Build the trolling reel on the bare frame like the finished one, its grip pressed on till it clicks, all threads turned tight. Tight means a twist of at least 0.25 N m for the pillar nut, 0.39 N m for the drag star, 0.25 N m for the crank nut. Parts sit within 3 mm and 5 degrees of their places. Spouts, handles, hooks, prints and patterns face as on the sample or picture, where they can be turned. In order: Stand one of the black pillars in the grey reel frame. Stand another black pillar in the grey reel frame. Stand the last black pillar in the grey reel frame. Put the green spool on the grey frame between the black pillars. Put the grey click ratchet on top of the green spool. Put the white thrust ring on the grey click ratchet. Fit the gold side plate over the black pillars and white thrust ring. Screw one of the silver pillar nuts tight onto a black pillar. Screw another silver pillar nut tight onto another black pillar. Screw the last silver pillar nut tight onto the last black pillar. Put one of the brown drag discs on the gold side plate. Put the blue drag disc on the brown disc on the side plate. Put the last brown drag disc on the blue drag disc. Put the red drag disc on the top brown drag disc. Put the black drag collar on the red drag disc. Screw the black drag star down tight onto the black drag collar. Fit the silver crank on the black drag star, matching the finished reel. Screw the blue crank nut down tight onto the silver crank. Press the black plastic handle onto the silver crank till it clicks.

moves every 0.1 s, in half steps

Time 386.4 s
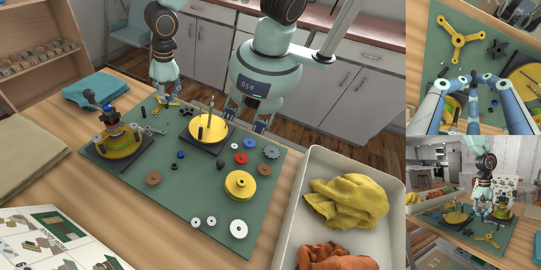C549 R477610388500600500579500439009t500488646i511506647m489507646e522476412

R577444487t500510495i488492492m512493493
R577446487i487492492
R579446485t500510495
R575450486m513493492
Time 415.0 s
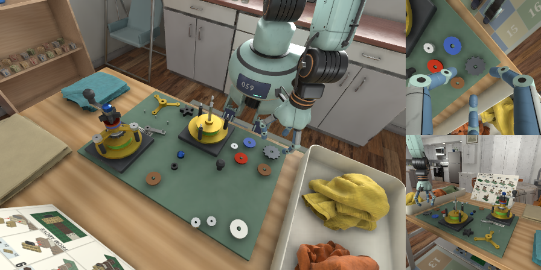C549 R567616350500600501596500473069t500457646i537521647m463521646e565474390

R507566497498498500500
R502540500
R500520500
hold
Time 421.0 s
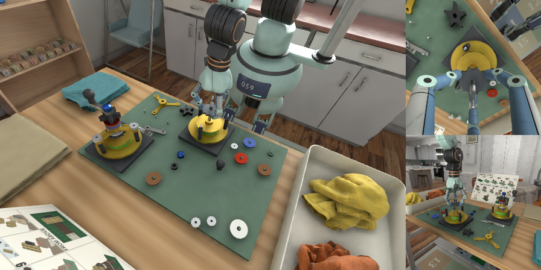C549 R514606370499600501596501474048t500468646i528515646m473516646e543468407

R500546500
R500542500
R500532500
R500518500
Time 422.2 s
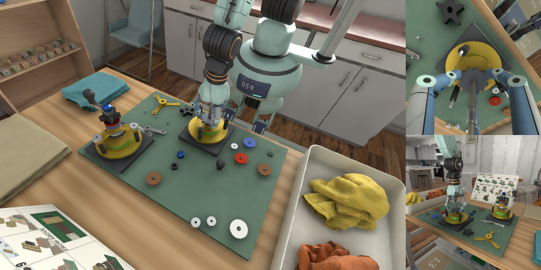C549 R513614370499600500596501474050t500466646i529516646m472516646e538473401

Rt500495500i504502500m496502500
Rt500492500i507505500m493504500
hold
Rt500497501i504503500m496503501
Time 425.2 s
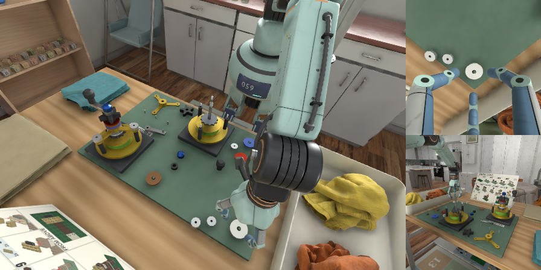C549 R531621288500600501596500474060t500462647i533519646m468518647e549517363

R499538496
R498518500
hold
hold
hold
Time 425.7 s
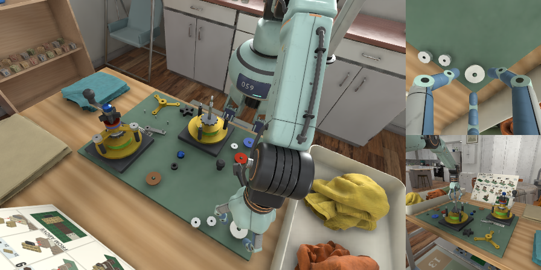C549 R531625288500600500596500474060t500462647i533519646m468518647e549520362

R502506500
R502514498
R502522498
R502526498t500505500i496498500m505497500
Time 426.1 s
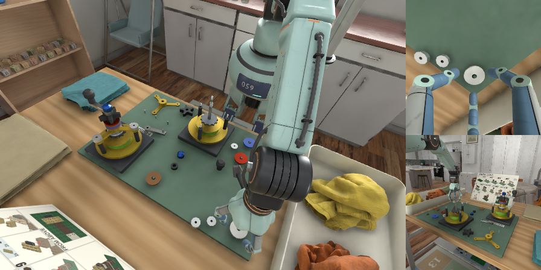C549 R532627288500600500596500474060t500462647i533519646m468518647e549522362

R502524500
R500518500t500505500i496498500
Rt500505500i496498500m505497500
Rt500505500i496498500m505497500
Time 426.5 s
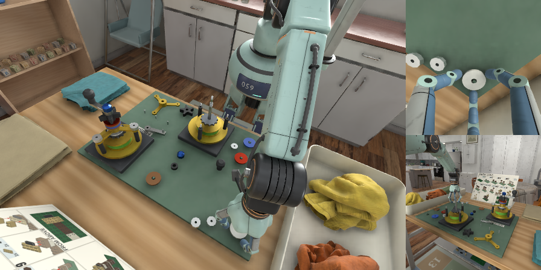C549 R532631288500600500596500474049t500468647i529517646m473516647e549525361

R500500500t500505500i496498500m505497500
Rt500505500i496498500m505497500
Rt500501500i499499500m502499499
Rt500504498i494496498m507496497
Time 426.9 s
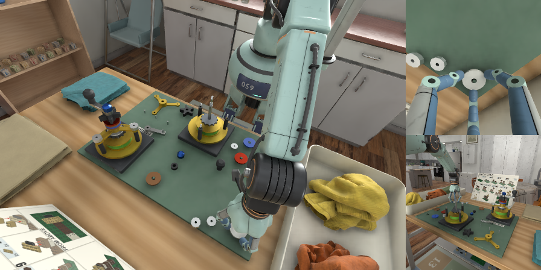C549 R532631288500600500596500474042t500472647i527516647m476514647e549525361

Rt500508497i489493496m512493495
Rt500511496i485492494m515492494
R500498500m514492494
R500490500
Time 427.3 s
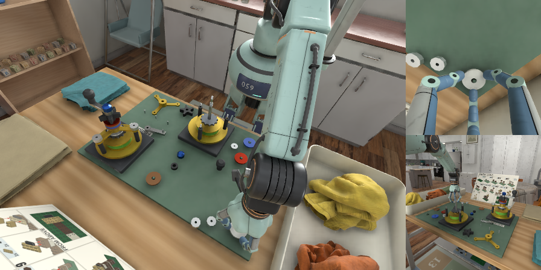C549 R532631288500600500596500474039t500473646i525515646m477513646e549525361

R500476502i487493495
R497456512
R494440527
R489438549
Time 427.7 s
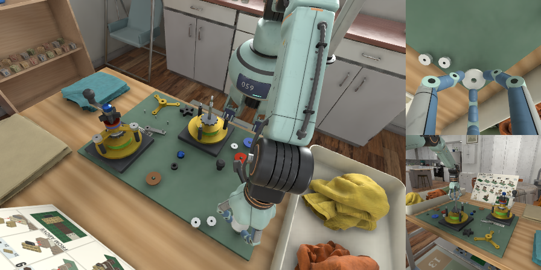C549 R531622290500600499596500474039t500473646i525515646m477512646e549515364

R485444566
R482450578
R481454586
R480456590
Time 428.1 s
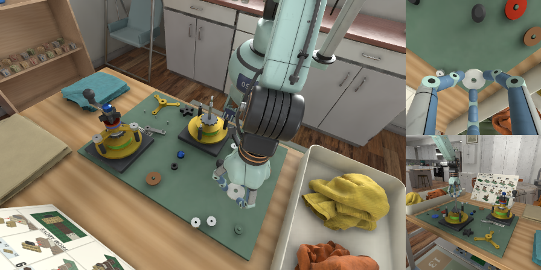C549 R527611307500600499596500474039t500473646i525515646m477512646e547496374

R480458590502498498500
R480460588
R481460586
R480458588
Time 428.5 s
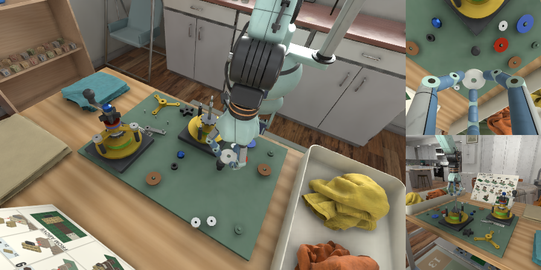C549 R523602326500600499597500474039t500473646i525515646m477512646e546481387

R480458590
R480458588
R478458587
R478458589
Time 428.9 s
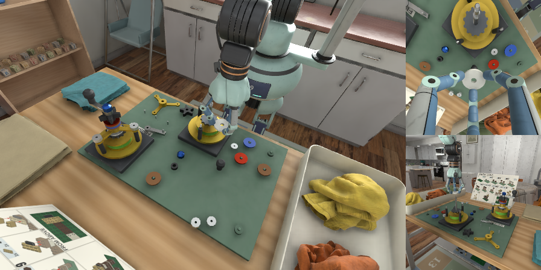C549 R519592346500600499597500474039t500473646i525515646m477512646e547469402

R480460590502500500500
R481464584
R483470576
R486482560
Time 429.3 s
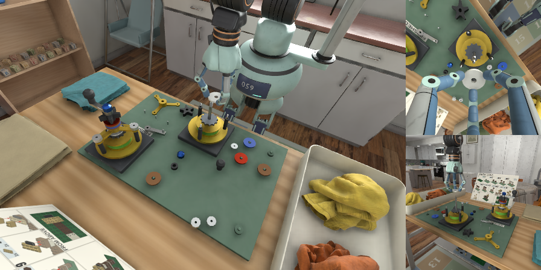C549 R514584365500600499597500474039t500473646i525515646m477512646e551461416

R491496539
R494508519i488492495m514494494
R497516505
R500512498
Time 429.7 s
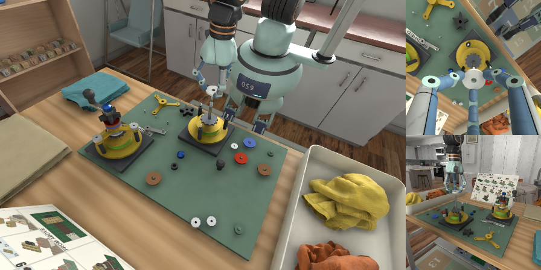C549 R513585370500600500597500474039t500473646i525514646m478513646e551460418

R500504498
Rt500506498i491496497m508496497
Rt500504498i494497498m505497498
hold
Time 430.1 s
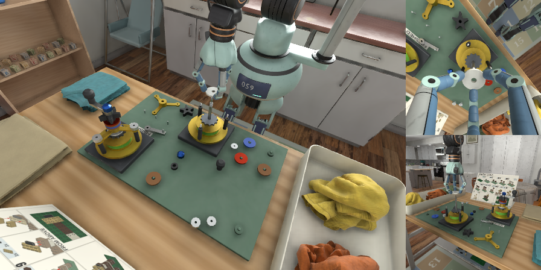C549 R513586370500600500597500474040t500472646i526514646m478513646e550460418

hold
Rt500506498i492496497m507496497
Rt500507498i491496497m508496497
R500502500t500508498i490495497m509495497
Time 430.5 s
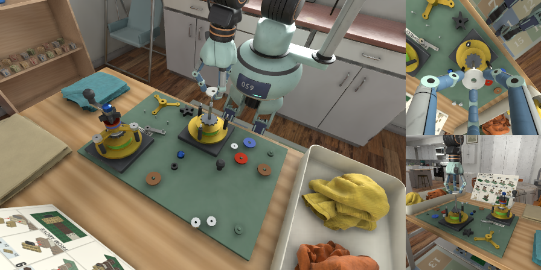C549 R513586370500600500597500474040t500472646i526514646m477513646e550460418

R498510498502500500500i489494496m511494496
R498522498t500509497i488493495m512493495
R498534498
R500538500
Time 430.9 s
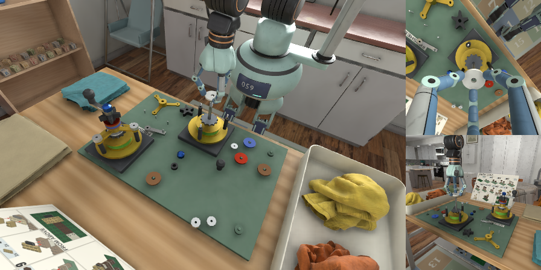C549 R513590370500600501597500474039t500473646i525514646m477513646e548462415

R500532500t500505499i494497498m507497498
R500524500
R500524500
R500532500
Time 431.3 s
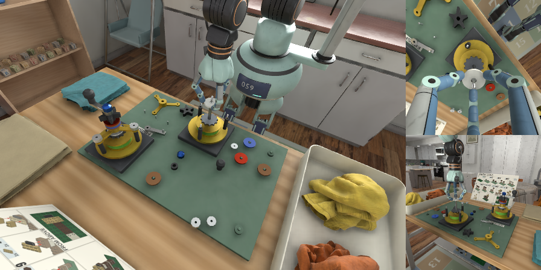C549 R513597370500600501597500474040t500472647i525515646m477513647e546465411

R500544500
R500552500
R500554500
R500548500
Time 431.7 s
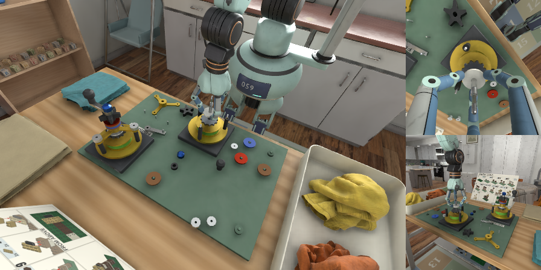C549 R513607370500600501597500474040t500473647i526515646m477513647e541470405

R500534500
R500520498500500500500
R500510500
R500504500t500505498m505497498
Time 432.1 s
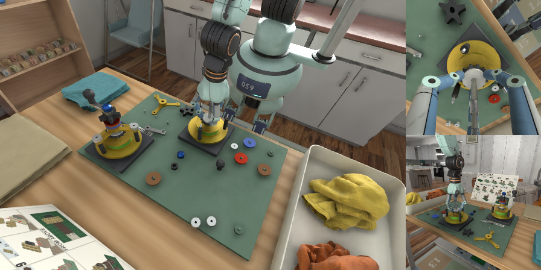C549 R513612370500600501597500475040t500472647i526514646m478513646e538473402

hold
hold
Rt500503499i496499499m503499499
Rt500500501i500500501m500500501
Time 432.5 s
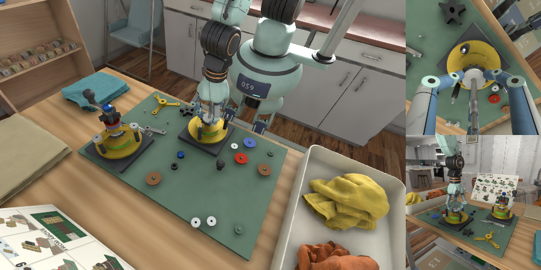C549 R513612370500600501597500475040t500472647i526514646m477513646e538473402

Rt500498500i502501500m498501500
Rt500496500i504502500m496502500
Rt500492499i508505500m491505500
Ri509506501m490506501
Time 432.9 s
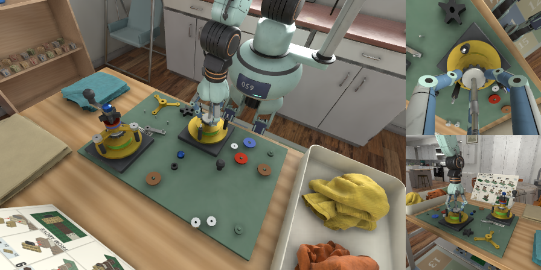C549 R513612370500600501597500475050t500466647i530517646m473515646e538473402

Ri509506501m489507501
Rt500499500i501501501m496503501
Ri497499500m500501500
Ri496498500m502499500
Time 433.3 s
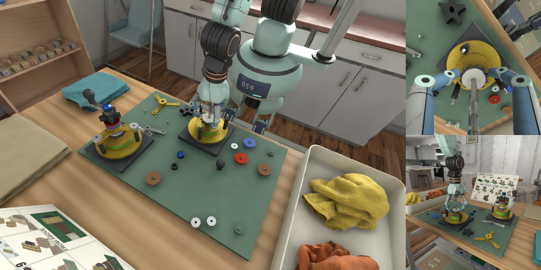C549 R513613370500600501597500474060t500463647i533519647m467519647e538473401

hold
hold
R500492500
R500480500
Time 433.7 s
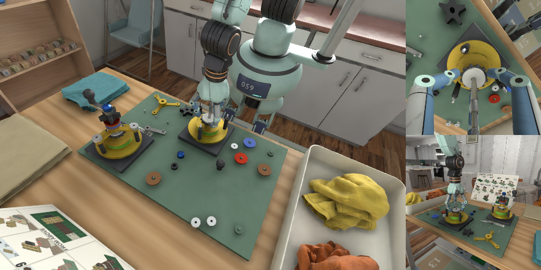C549 R513611370500600501597500474058t500464647i532518647m468519647e539472402

R500458502
R497432503500504500500
R489422512500514500500
R474428523500528500500
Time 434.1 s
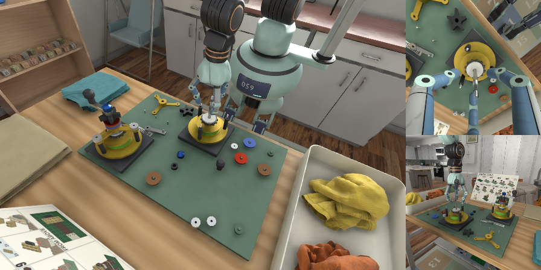C549 R511597371500600501595500467058t500464647i532518647m468519647e544466410

R457450535500548500500t500505500i496497500m504497500
R441478550500566500500
R429508560502578500500t500505500i496498500m504498500
R427530561502582500500t500504499i495497499m505497499
